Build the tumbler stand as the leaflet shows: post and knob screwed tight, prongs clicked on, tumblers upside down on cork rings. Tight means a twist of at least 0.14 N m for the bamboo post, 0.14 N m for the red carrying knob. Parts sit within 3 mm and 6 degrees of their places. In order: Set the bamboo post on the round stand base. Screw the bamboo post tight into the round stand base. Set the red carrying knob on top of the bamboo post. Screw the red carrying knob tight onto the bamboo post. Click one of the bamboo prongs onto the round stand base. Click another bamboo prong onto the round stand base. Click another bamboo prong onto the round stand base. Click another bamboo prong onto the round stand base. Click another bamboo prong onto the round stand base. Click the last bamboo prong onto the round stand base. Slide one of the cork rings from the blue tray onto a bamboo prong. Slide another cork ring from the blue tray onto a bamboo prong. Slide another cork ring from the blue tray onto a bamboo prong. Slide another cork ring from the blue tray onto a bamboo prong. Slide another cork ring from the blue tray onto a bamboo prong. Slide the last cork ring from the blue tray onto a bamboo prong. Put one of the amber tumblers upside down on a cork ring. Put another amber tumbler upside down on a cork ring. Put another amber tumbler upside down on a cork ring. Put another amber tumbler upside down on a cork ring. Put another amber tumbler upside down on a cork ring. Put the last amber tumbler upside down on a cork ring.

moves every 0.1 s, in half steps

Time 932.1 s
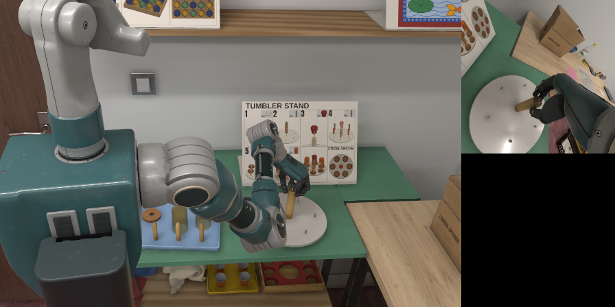C535 R553713511500600499599500487023t515528625i524567626m506564625r490543556l478542551e523683432

R498498494501404502500t500493500m500507500r500499502l500500503
R498498494501396502500t499496499m500508500r500498506l500499504
R497498497501396504500t499499500m500504501r500499504l501497504
R497498499499396504500i500500499l501498505
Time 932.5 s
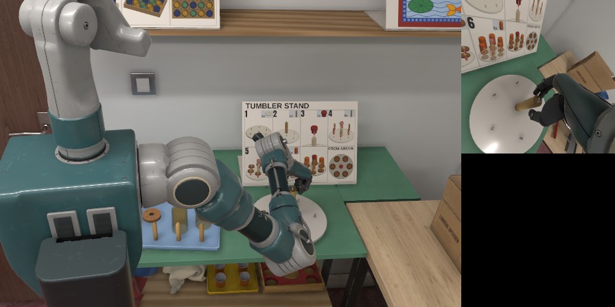C535 R553713511500600499584500554034t515522624i524571626m506572625r490541560l478540555e537679415

R497498499501398502500m500499500r500498503l500500503e569446437
R499498496501410502500m500499500r500498503l500501503
R499498496501428504500r500499503l501500502
R499496498501458504500r500500502l501500501
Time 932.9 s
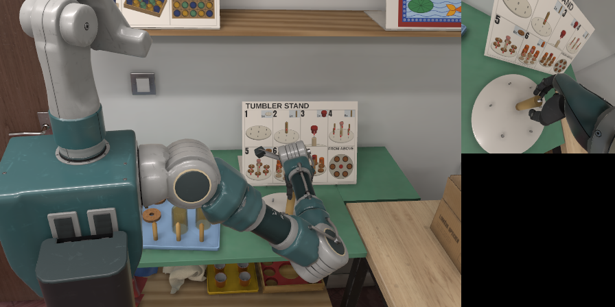C535 R553712511501600499535501594033t515523625i524571625m506571625r490539564l478540559e549669405

Rl501499501
Rr500501501
Rr500501501
Rr500501501
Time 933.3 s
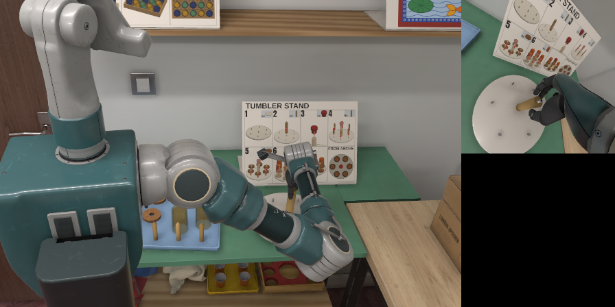C535 R553712511500600500529500596033t515523625i524571625m506571625r490540566l479539560e550668404

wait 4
R499500498
hold
hold
R497498499
hold
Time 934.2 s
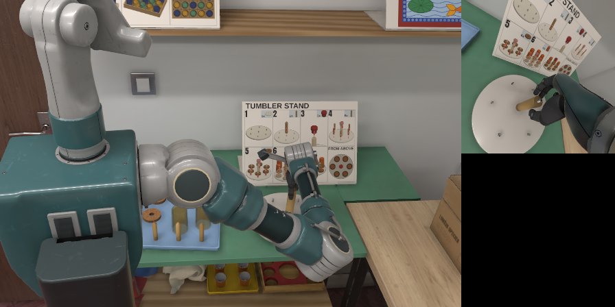C535 R553712511500600500529500596033t515523625i524571625m506571625r490540566l479539560e550668404

Rt500503500i500498500m500497500
R499500498t500509500i500493500m500492500
Rt500510500i500489500m500489500
R497500499t500505500m500495500
Rt500501499i500501500
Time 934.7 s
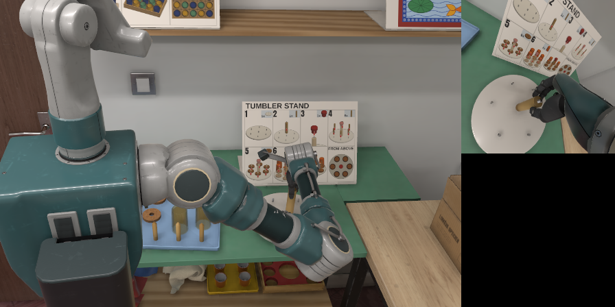C535 R553713511500600500529500596021t515528625i524564626m506564626r490540566l479539560e550668405

R497500497t501512496i499497498m500495497r500500499l500500499
Rt502523492i498492497m500490495r500500497l500500497
R497498497502502499500t503530488i498487495m499486493l501500497
R497498499502506499500i498487496m499486494r500500497
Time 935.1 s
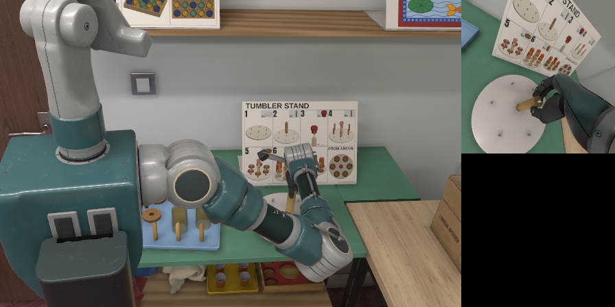C535 R553713511500600500530500595018t514531624i524564625m506563625r490540563l479539557e550668404

R497498499500508500500t504528489r500500497l501501497
R497498499500508500500
R497498499500506500500r500500497
Rr500500497l500500498
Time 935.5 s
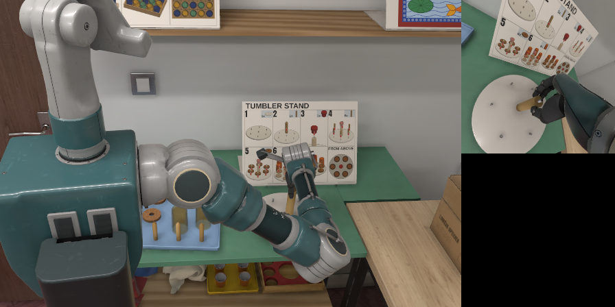C535 R553713511500600500534500594018t514531624i524563625m506563625r490540560l479540555e549669405

hold
Rr500501498l500500498
R499498498
hold
R499498498499502498500t505528489r499501499l500501499
R497498499499514498500
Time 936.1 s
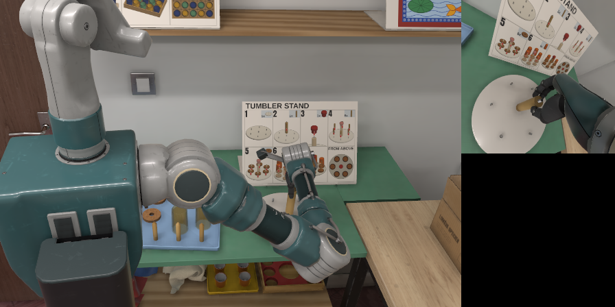C535 R553713511500600500535500594017t514531624i524563625m506563625r490541557l479540552e549669405

R497498499500526500500
R497498499500532500500r500501499l500501499
R497498499499530498500
R499498498501520497500t508528489r500501499
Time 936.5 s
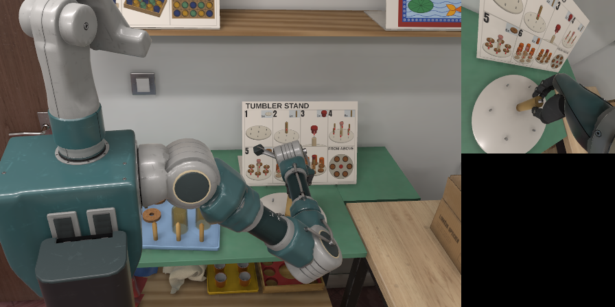C535 R553713511500600500552500585017t511531624i524562625m506563625r490542556l478542551e545673407

hold
R501496496500502500500t511528489r500501500
hold
hold
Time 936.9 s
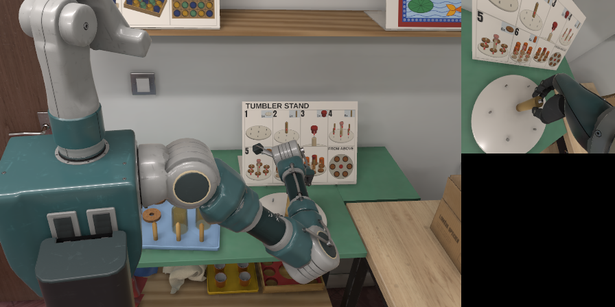C535 R553713511500600500555500584017t511531624i524562625m506563625r490543556l478542551e545674407

Rt512528489
R499498498500502500500
R497498499500514500500
R497498499500526500500
R496498499499532498500
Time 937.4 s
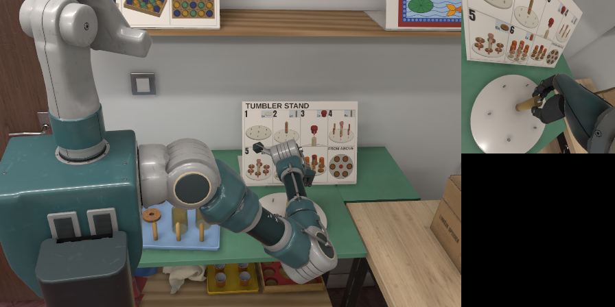C535 R553713511500600500562500579017t512531624i524563625m506562625r490543556l478542551e543675408

R496498499499530498500
R496498499500520500500t513527490i497487496m500489495
hold
hold
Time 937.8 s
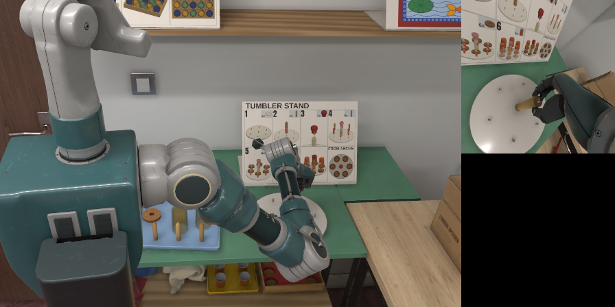C535 R554713511500600500572500569016t511532624i524564625m506561624r490543556l478542551e541677411

Rt514525490i497487495
Rt514524491m500491496
Rt514523491
R494498502500504500500
R494498502502514499500t514524491
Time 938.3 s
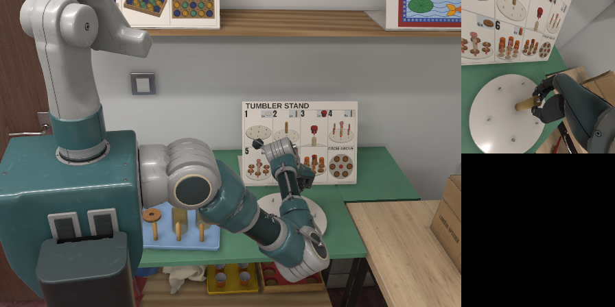C535 R554713511500600499574500568016t512531624i524564625m506560624r490543556l478542551e541677411

R494498502502524499500
R492498503500530500500
R492498503500532500500
R491498505500522500500i497485495m500495498
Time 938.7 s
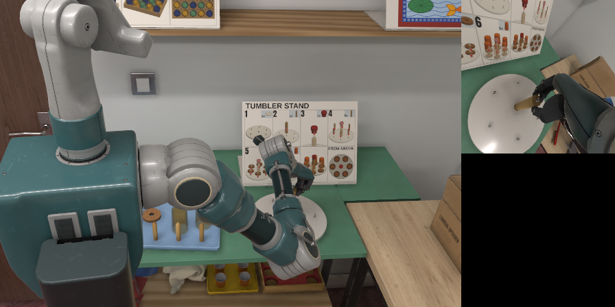C535 R554713510500600500586500552014t512532624i524564625m506558623r490543556l478542551e537680414

hold
hold
hold
R494496506t508512497i499492498m500499500
Rt499500500i501500500m500501500
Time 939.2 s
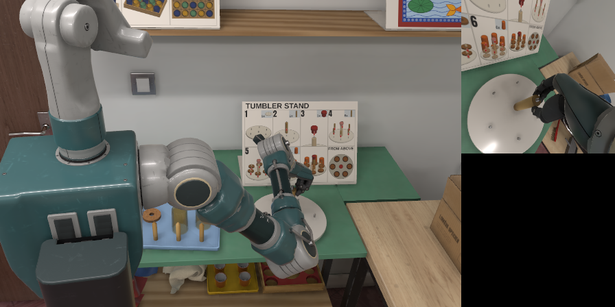C535 R554713510500600499587500550014t512532624i523565625m506558623r490543556l478542551e536680415

Rt500499500i500501500
R493492505t501499500i500502500m500502500
R492474503t502499500i500502500m500502500
R492452503502496499500t502498500i500503500m500502500
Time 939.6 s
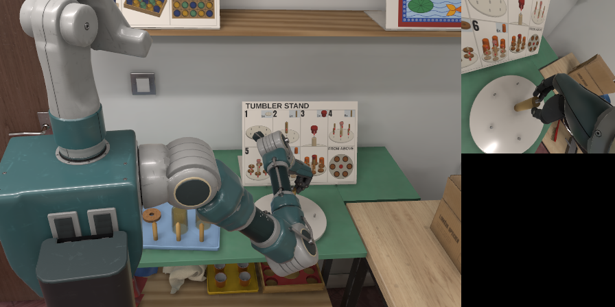C535 R553710511500600499587500550021t512529624i523567625m506563625r490543556l478542551e536680416

R490436501500484500500t502491500i500508500m500509500r500499502l500499503
R478434499500472500500t503485500i500513500m500517500r500498506e529472498
R449450499500458500500t502485500i500514500m500518501r500499505l501498506
R413474501501448502500i500508500r500499503
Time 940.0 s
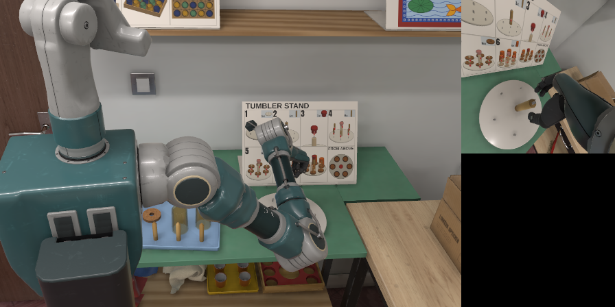C535 R546699512501600500573499569050t514515624i524581625m506579625r490541561l478540556e541676416

R387498504499444503500i500502500r500500502l500500503
R375514506499446503500r500500502l500500502
R370524505500448500500r500500502l500500502
R370526505501446502500r500500502
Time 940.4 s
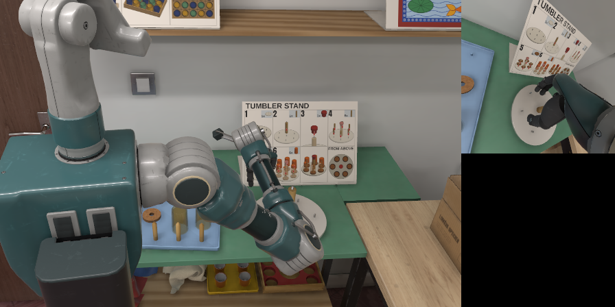C535 R520702513501600500542500591055t514512624i524582625m506581625r490541564l478540559e539677416

R370526505501444502500r500500502e488508513
R372524505501444502500
R372526505501446502500r500499501
R370526505499446503500r500499501
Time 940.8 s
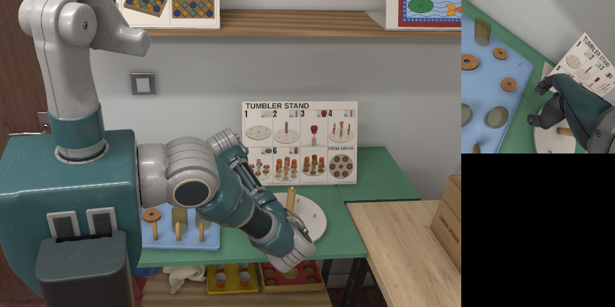C535 R494707515501600500504500600055t514512624i524581625m506581625r490541565l478540559e535680420

R370526505499444503500
R370526505501444502500
R370526505501446502500
R370526505501446502500
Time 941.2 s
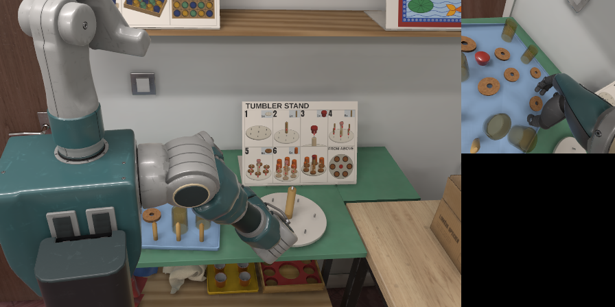C535 R468713516501600500465501594055t514512624i524581625m506581625r490540566l478540559e527682428

R372524505499444503500
R372526505499444503500
R371526507501446502500
R370526505501450502500
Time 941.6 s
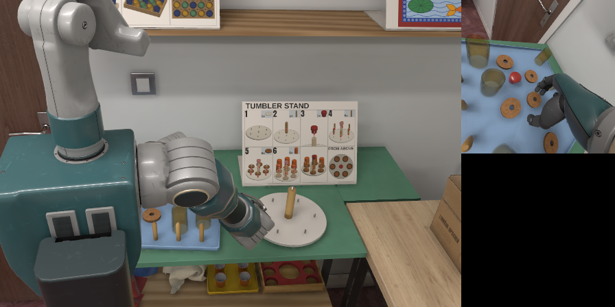C535 R441718518501600500432501573055t514512624i524581625m506581625r490540566l478540559e515684439

R375526506501454502500
R385528505501458502500
R418530503501462502500
R453530500501468502500
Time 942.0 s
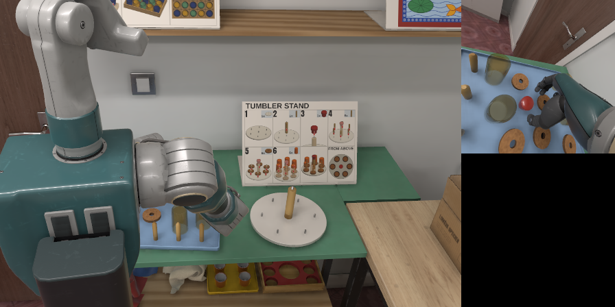C535 R421724519501600500413501550055t514512624i524581625m506581625r490540566l478540559e500683449

R483520500501482502500
R495506498
hold
R499500496500500500500
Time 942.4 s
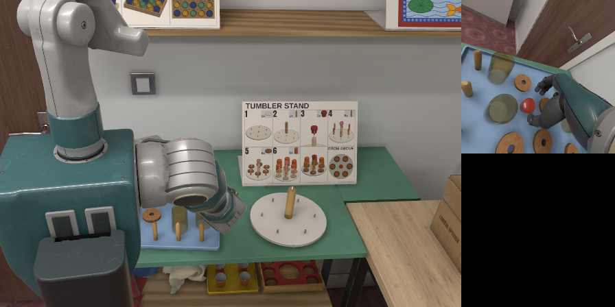C535 R420726519500600501411500546055t514512624i524581625m506581625r490540566l478540559e498682450

hold
hold
R499498498
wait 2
R497498497e481512490
Re464524477
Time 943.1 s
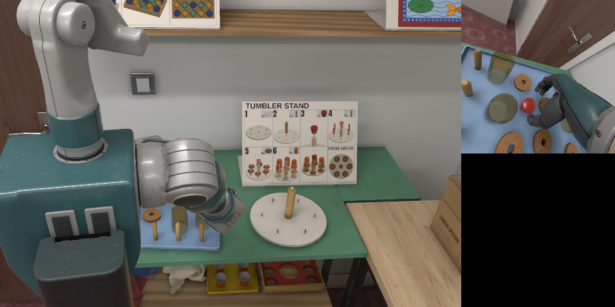C535 R420726519500600501411500546055t514512624i524581625m506581625r490540566l478540559e497683449

Re453530470
R497498497500498500500e450526471
Re448522472
Re451518475
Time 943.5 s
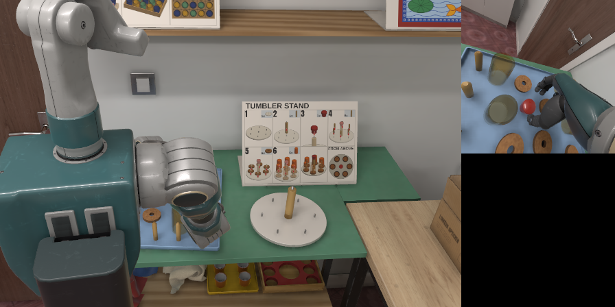C535 R419726519500600500411500545055t514512624i524581625m506581625r490540566l478540559e487689443

hold
hold
hold
R503520497e510498503
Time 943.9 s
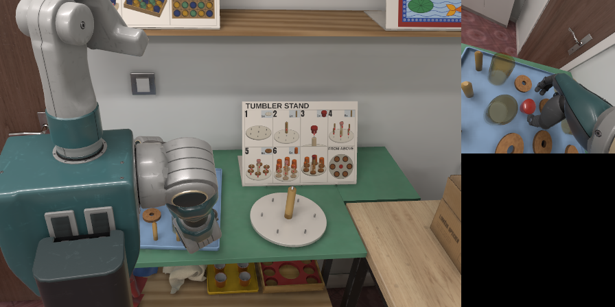C535 R420726519500600500411500545055t514512624i524581625m506581625r490540566l478540559e484690441

R505540496e520496503
R504542494e521496505
R501526497e515496505
R499512498e506496504
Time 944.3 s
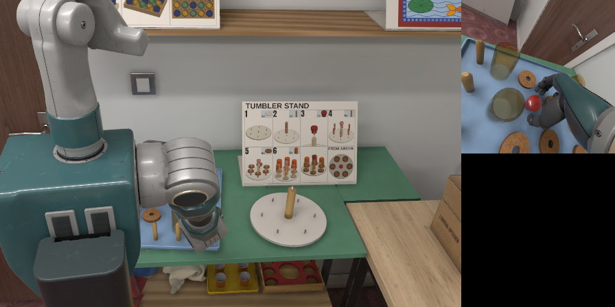C535 R420733519500600500411500545055t514512624i524581625m506581625r490540566l478540559e488689441

Re501498504
R497500497
hold
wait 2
Rt501505500i500495500m500495500e505496507
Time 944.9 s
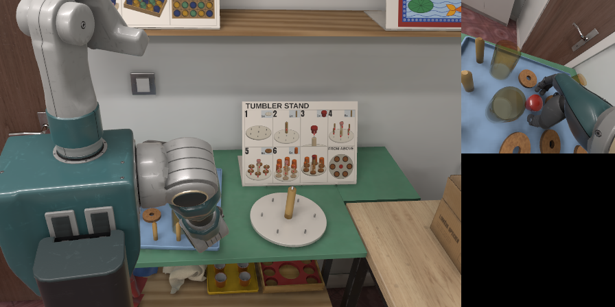C535 R420734519500600500411500545055t514512624i524581625m506581625r490540566l478540559e488689441

R497500499
R497500499t500505500i500495500
Rt500504500i500495500m500496500
Rt500504500i500495500m500496500
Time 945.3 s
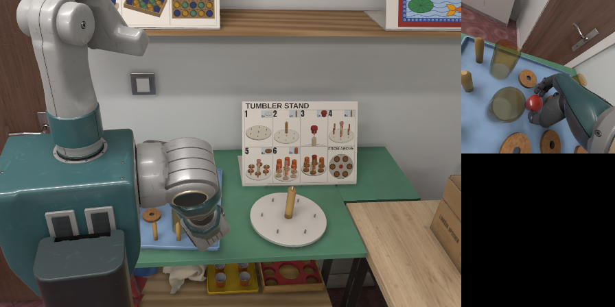C535 R420734519500600500411500545044t515517624i524576625m506576625r490540566l478540559e488689442

Ri500495500m500496500
Rt500504500i500495500m500496500
Ri500495500m500496500
Rt500504500i500495500m500496500
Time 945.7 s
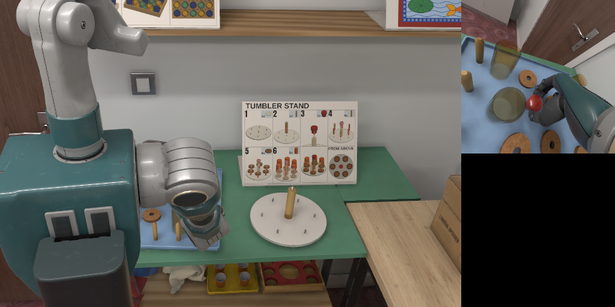C535 R420734519500600500411500545035t515520624i524570626m506571625r490540566l478540559e488689442

R499498498t500499500i500499500m500496500e506496506
R499492498t500501500i500498500m501500500e510494509
R499482498t501508499i500496499m500498499r500500499e513492512
R499470498t501516497i499493498m500496498r500500497l500500498e510492511
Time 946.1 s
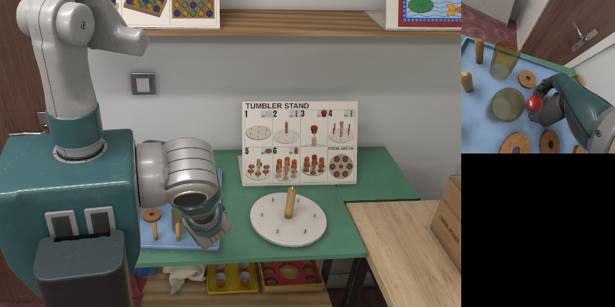C535 R420732519500600500411500545034t515520624i524569626m507569625r490540566l478540559e490688443

R499462496t501519496i499491498m499493498l501500497
R499462496t501517496m500493498r500500497
R499470498t501517496i499489497m500492497r500500497l501501498
R497484499r500500497l500500498
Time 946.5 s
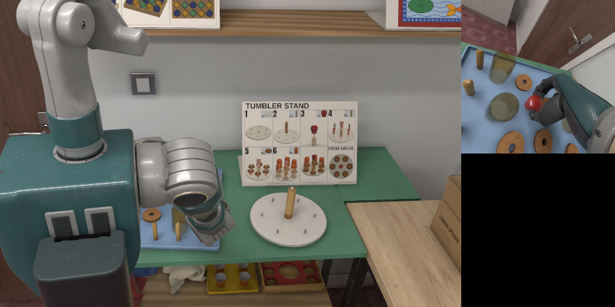C535 R420726519500600500411500545031t515523624i524568626m506569625r490540562l479540556e492687444

Rr500500497l500500498
hold
R499498498t502517496i498490498m500492498r500501497l500501498
hold
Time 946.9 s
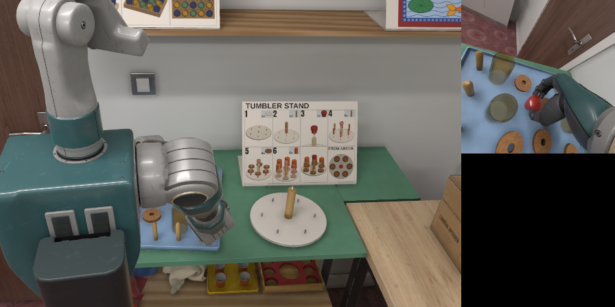C535 R420725519500600500411500545031t515522624i524568626m507568625r490540558l479540553e492687445

hold
Rr499501498l500501498
R499498498
hold
Rr500502499
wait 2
R524480496
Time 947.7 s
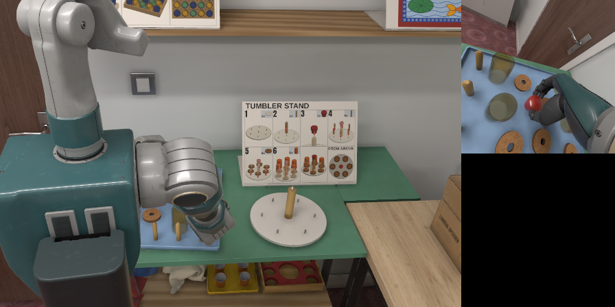C535 R420725519500600500411500545031t515522624i524568626m507568625r490543556l478542551e492687445

R553464494500496500500
R591458493
R616464491500494500500
R628470491498494501500
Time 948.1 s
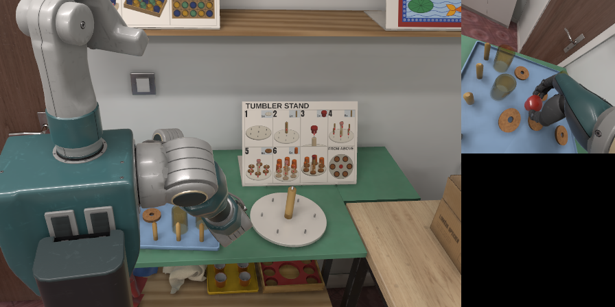C535 R437718518500600501409500543031t515522624i524568626m507568625r490543556l478542551e505685443

R628470491498494501500
R628472491497494499500
R628470491499494498500
R628470491500494500500
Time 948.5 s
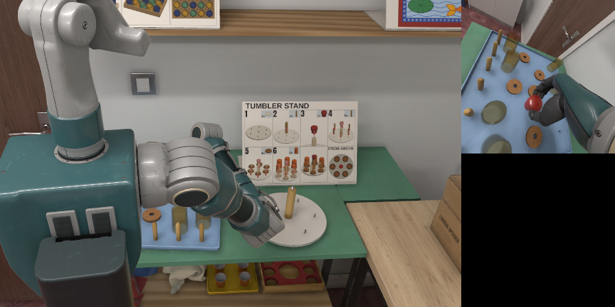C535 R464712517500600501408500539031t515522624i524568626m507568625r490543556l478542551e523680438

R628470491500494500500
R628470491498494501500e560466477
R626470492498494501500
R626472491498494501500
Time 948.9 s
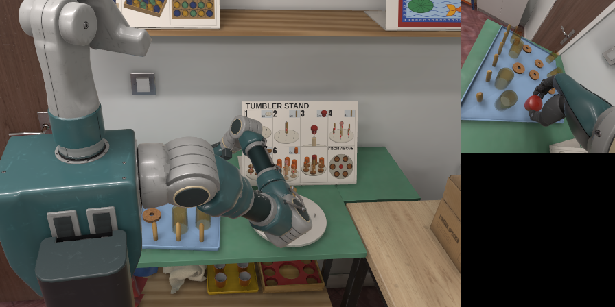C535 R491706515499600500406499535031t515522624i524568626m507568625r490543556l478542551e536673432

R628470491499494498500
R628470491499494498500
R628470491500494500500
R628470491500494500500
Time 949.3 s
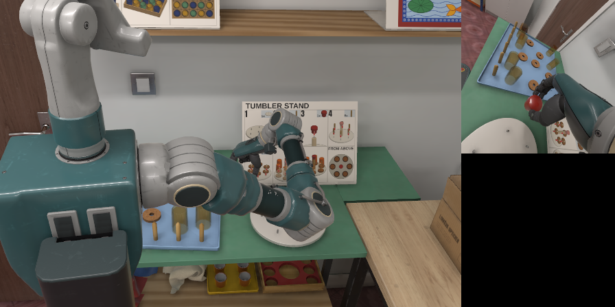C535 R518700514500600501405499530031t515522624i524568626m507568625r490543556l478542551e546664429

R628470489500494500500
R626470490
R617476490499496498500
R588490492499496498500
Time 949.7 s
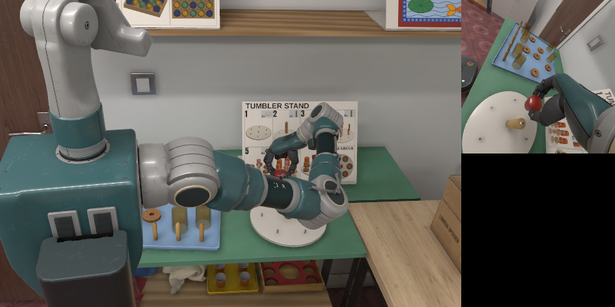C535 R545695512499600501404499527031t515522624i524568626m507568625r490543556l478542551e551655430

R555506493499496498500
R524510496
R507504495499498498500
hold
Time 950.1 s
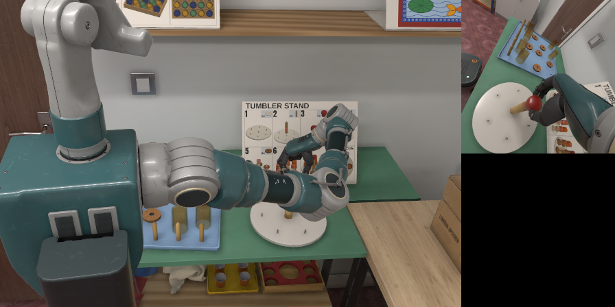C535 R553697512500600500403500525031t515522624i524568626m507568625r490543556l478542551e551653433

hold
Rt503518496m499493498
hold
hold
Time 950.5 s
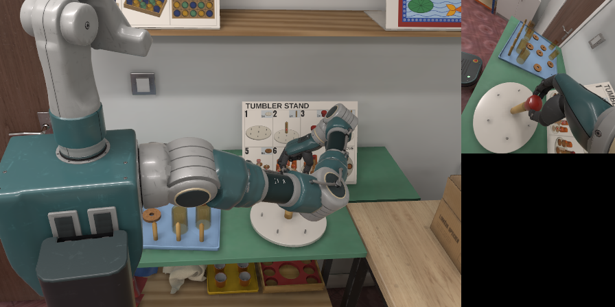C535 R553697512500600500403500525031t516522624i524568626m506568625r490543556l478542551e551653433

hold
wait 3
R496496495
Rt501518496i499489497
hold
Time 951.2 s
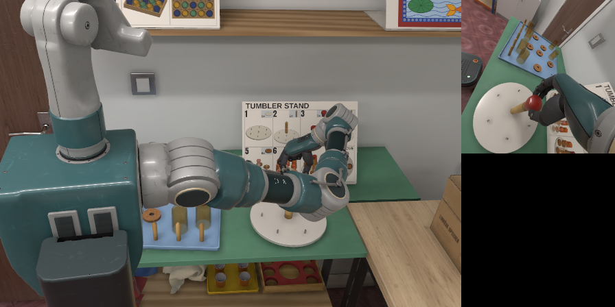C535 R553697512500600500403500525031t516522624i524568626m506568625r490543556l478542551e551653432

R497498497
hold
hold
R497504497
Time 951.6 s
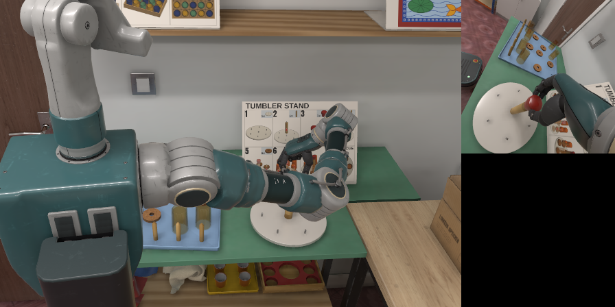C535 R553697512500600500403500525031t516522624i524568626m506568625r490543556l478542551e551653432

R497508497
R497510497
R497508497
R497510497
